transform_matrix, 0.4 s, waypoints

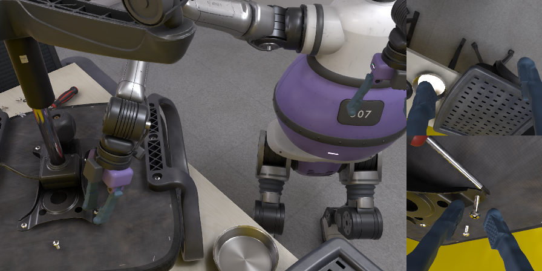R 568 -613 213, 31 -32 -89, 72 70 0, 26. L 373 -52 342, 0 0 -100, 0 100 0, 100. Camera 1040 -377 895, -71 -4 -70, -6 100 1
right matrix: -0.625 0.716 0.311 0.568 0.639 0.698 -0.322 -0.613 -0.447 -0.003 -0.894 0.213; gripper: 0.026
left matrix: -1.000 0.001 -0.001 0.373 0.001 1.000 -0.001 -0.052 0.001 -0.001 -1.000 0.342; gripper: 0.100

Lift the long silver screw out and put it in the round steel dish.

right matrix: -0.625 0.716 0.311 0.568 0.640 0.698 -0.321 -0.613 -0.447 -0.002 -0.894 0.213; gripper: 0.000
left matrix: -1.000 0.001 -0.001 0.373 0.001 1.000 -0.001 -0.052 0.001 -0.001 -1.000 0.341
